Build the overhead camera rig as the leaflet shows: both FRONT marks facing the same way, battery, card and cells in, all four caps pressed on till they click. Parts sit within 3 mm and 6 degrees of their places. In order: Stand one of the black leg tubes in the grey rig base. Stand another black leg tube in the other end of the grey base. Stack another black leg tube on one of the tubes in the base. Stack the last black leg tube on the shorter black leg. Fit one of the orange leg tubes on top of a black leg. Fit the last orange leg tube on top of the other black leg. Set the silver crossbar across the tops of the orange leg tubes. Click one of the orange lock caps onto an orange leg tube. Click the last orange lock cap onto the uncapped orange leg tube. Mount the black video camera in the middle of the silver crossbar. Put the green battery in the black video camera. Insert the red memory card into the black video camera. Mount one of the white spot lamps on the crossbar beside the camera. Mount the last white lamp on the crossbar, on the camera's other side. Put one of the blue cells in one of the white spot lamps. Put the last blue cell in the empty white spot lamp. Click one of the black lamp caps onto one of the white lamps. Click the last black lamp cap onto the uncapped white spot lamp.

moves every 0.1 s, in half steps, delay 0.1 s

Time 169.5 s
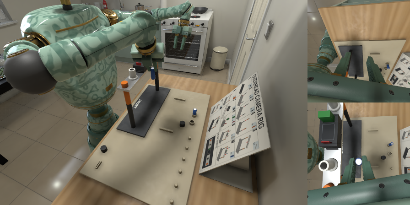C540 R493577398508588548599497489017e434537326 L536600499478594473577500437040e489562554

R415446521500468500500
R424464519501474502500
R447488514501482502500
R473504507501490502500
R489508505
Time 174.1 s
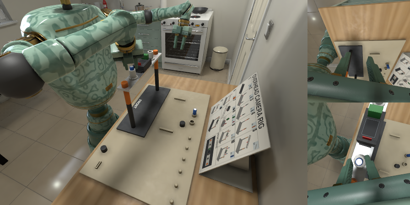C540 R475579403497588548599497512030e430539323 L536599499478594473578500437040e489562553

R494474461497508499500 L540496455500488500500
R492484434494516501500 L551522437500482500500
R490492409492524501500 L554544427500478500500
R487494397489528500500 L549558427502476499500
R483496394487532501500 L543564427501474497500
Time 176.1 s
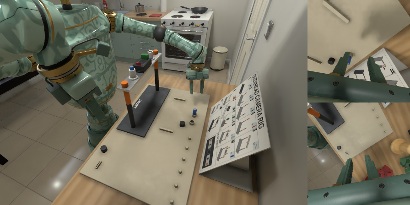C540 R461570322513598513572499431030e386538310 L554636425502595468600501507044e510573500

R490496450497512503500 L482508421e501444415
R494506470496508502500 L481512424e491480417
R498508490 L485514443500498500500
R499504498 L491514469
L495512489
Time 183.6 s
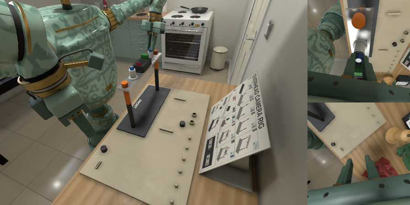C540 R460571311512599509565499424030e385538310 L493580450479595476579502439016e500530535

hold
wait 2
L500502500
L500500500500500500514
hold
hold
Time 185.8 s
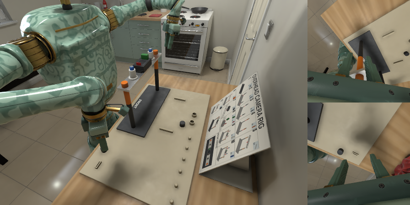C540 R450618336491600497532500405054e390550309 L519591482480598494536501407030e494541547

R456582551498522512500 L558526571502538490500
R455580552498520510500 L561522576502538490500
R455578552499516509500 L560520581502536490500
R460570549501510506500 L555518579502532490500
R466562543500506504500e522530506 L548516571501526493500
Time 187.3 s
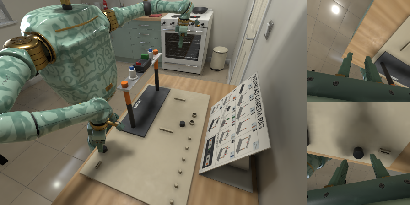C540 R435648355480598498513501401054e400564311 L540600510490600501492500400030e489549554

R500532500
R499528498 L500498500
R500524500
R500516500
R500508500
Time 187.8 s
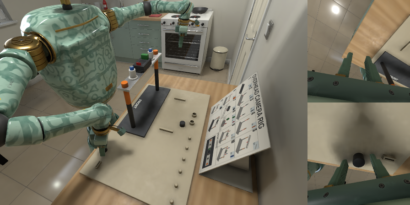C540 R435656355481598498513500401054e402568312 L540600510490600501492500400030e489549554

hold
hold
R500500500500500500463
hold
hold
hold
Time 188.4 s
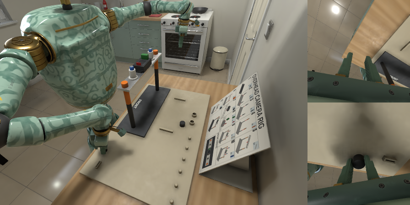C540 R435657355481598498513500401027e402568312 L540600510490600501492500400030e489549554

R498498501
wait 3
R502472499
R505444496
R513416490
R523400488
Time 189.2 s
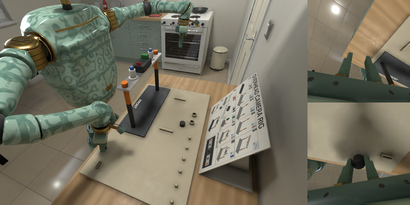C540 R436651355481598498513500401027e400566311 L540600510490600501492500400030e489549554

R532392489
R535392496
R537390506
R537392515
R535396526e539446510
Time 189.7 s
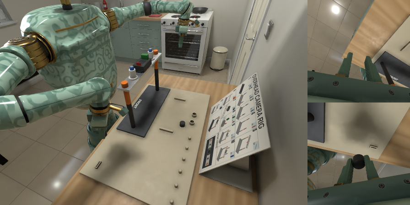C540 R445620354481598498513500401027e402551310 L540600510490600501492500400030e489549554

R535398537
R536402550
R534406559
R532412569
R532420575
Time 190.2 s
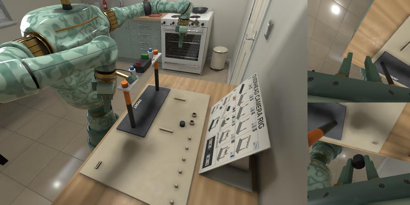C540 R455595366481598498513500401027e417538316 L540600510490600501492500400030e489549554

R533428582
R533434588
R537442593
R540454594
R546468587
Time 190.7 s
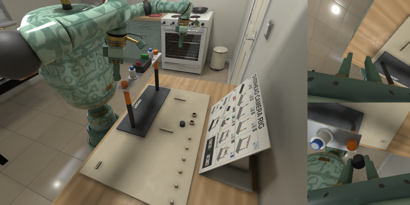C540 R463578386481598498513500401027e433529328 L540600510490600501492500400030e489549554

R547482576
R541496550
R528506525
R513508505
hold
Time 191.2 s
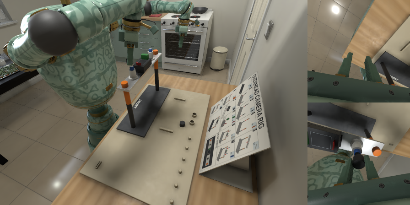C540 R474574402481598498513501401027e446526343 L541600510490600501492500400030e489549554

R500500500
hold
hold
hold
hold
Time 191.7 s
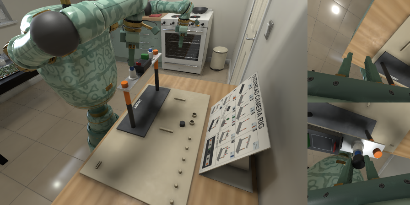C540 R474575402481598498513501401027e446526343 L540600510490600501492500400030e489549554

R497500499
R498504501
R500508500
R500510500
R498510501
R498510501
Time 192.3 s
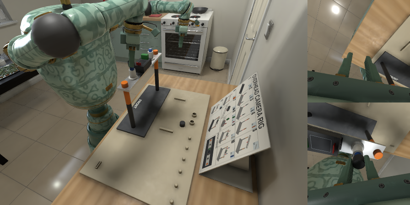C540 R474577402481598498513501401027e447528343 L540600510490600501492500400030e489549554

R498510501
R500510500
R499510498
R499510498
R498510501
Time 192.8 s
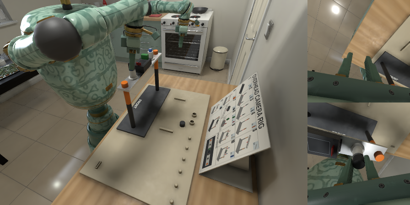C540 R474579402481598498513501401027e447529343 L540600510490600501492500400030e489549554

R498510501
R500510500
R499512498
R499516498
R499520498
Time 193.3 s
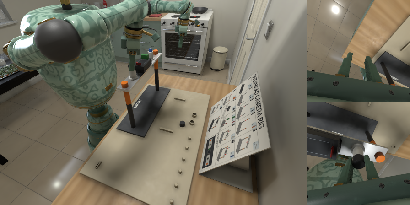C540 R474580402481598498513501401027e447530343 L540600511490600501492500400030e489549554

R499522498
hold
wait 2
R499510498
R499502498498500501513
hold
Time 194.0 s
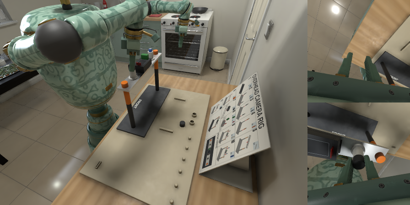C540 R474581402481598498513501401027e447530343 L540600511490600501492500400030e489549554

R500500500500500500500
R498498501
R498494501
R498478501
R503460501
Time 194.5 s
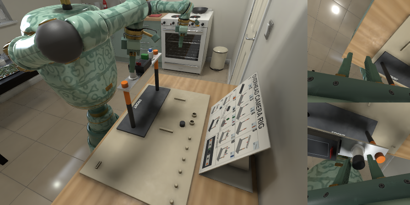C540 R474581402481598498513500401040e447530343 L540600510490600501492500400030e489549554

R513456499501498497500
R529466496502496495500
R554500490501492491500
R576536485502488488514
R580564479503486486500
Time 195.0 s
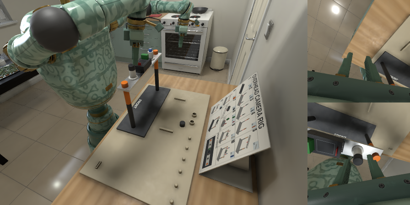C540 R483575401485599498518501402041e448526346 L540600510490600501492500400030e489549554

R574580475504484483500
R564590473505482481500
R556596474505480481500
R551598476507480480500
R550600479507480480500
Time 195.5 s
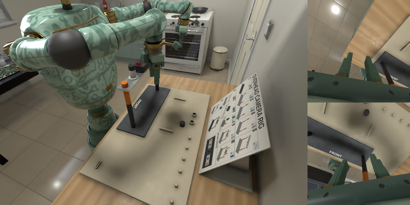C540 R499594395498600500531501405054e451537344 L540600510490600501492500400030e489549554

R550600481508480479500
R551600483508480479500
R554598484509480481500
R557596487509482481500
R559594490510484483500
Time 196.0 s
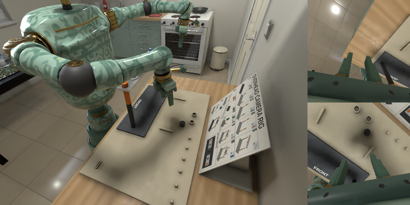C540 R513620390514599508548500412054e450556341 L540600510490600501492500400030e489549554

R560592494508484483500
R559586495507486486500
R553576497506488489500
R536554498505492491500
R520534500504496494500
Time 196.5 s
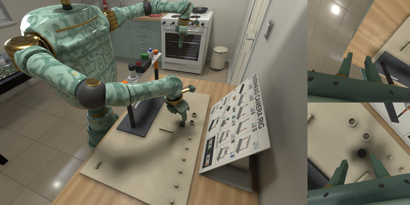C540 R529645388524595518560500420054e453574350 L541600510490600501492500400030e489549554

R506516499
hold
hold
hold
R501514502
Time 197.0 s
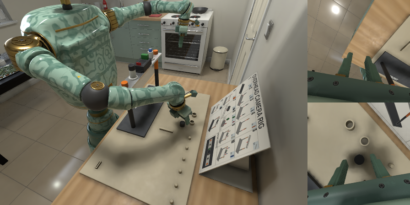C540 R531648388526595519561500421054e453576351 L540600510490600501492500400030e489549554

R501528502
R501532502
R500530500
R498524501
R498516501
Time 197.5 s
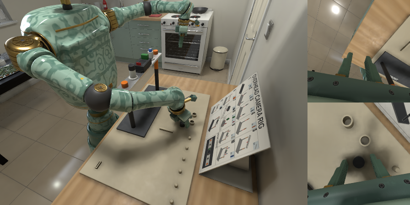C540 R531656388525595519561500421054e453580355 L540600510490600501492500400030e489549554

R499508498
hold
hold
R500498500500500500462
hold
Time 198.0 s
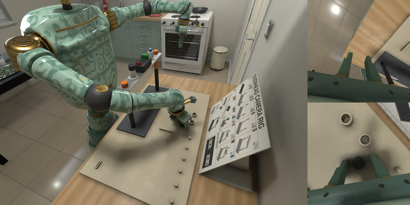C540 R531657388526595519561500421043e453581355 L540600510490600501492500400030e489549554

hold
R498500501
hold
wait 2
R499474503
R497444508
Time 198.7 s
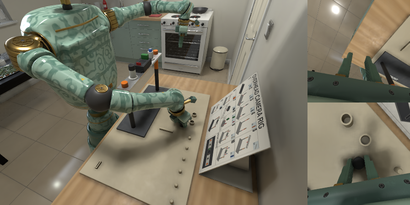C540 R531657388526595519561500421027e453581355 L540600510490600501492500400030e489549554

R492418521
R485406537
R482400549500498500500
R480402554500494500500
R477404558501492502500e509452501
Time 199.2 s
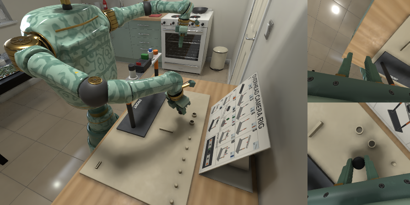C540 R529637395526594519561499421027e454569349 L540600510490600501492500400030e489549554

R475404558501492502500
R473406559501490502500
R469406561500488500500
R467406560500488500500
R464408559501488502500
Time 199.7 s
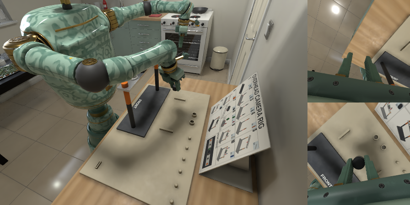C540 R522609412525594522568499427027e457552351 L540600510490600501492500400030e489549554

R460410560501488502500
R457412562501488502500
R452416562500490500500
R449422563500490500500
R444430567500490500500
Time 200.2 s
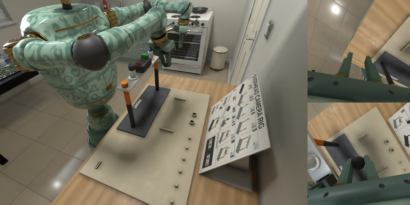C540 R512588427522594524575500433027e458541356 L540600510490600501492500400030e489549554

R440438573501490502500
R442454574
R447474570500496500500
R463492551
R480504530
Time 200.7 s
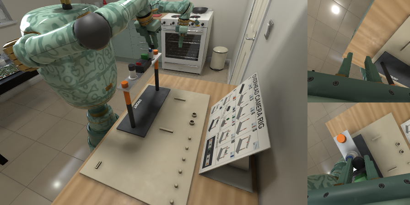C540 R498574445520595526579500439027e459531366 L540600510490600501492500400030e489549554

R492506512
R497502503
hold
hold
hold
hold
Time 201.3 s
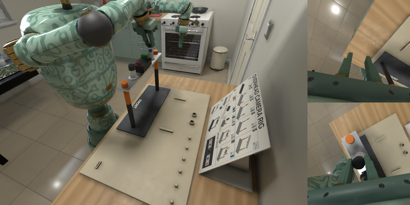C540 R495574450520594526579500439027e460531369 L540600510490600501492500400030e489549554

hold
R499502498
R499506498
R499508498
R498510501
R498510501
R498510501
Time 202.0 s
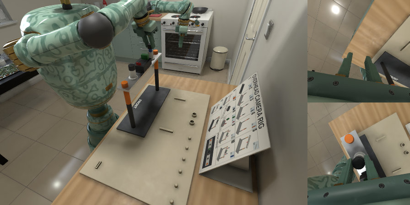C540 R495577449520594526579500439027e460532368 L540600510490600501492500400030e489549554

R499510498
R499510498
R500510500503500501500
R498508501
R497508499500500500500e504516498
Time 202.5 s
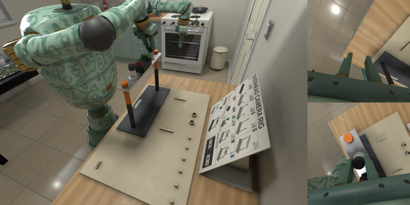C540 R495579449520594527579501439027e461535368 L540600510490600501492500400030e489549554

R499510498e503510501
R500510500e503506501
R500512500
R500516500
R500520500
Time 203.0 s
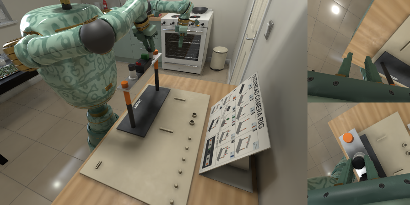C540 R495580449521594527579500439027e461536367 L540600510490600501492500400030e489549554

R500522500
R500522500
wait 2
R500512500
R500506500499500503513
R500504500
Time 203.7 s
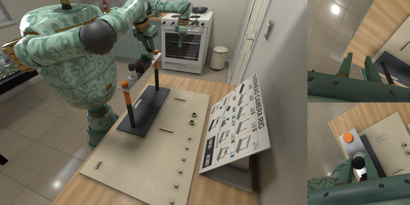C540 R495580449521594527579500439027e461536367 L540600510490600501492500400030e489549554

hold
hold
R498494501
R500480500
R499464498501500497500
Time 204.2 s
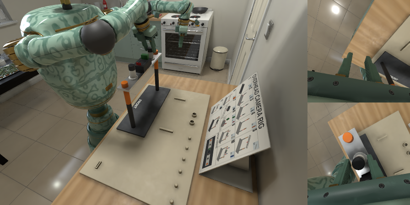C540 R495581449520594527579501439040e461536368 L540600510490600501492500400030e489549554

R490460487
R479464472500504500500
R467468449497508503500
R456468427495512504500
R447468416493516505500
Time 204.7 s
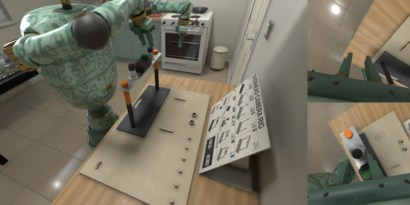C540 R490571442521594525577500436040e456529359 L540600510490600501492500400030e489549554

R444470413492520508510
R444470413491522508500
R444470413491522508500
R444470413493522509500
R443470411493522509500
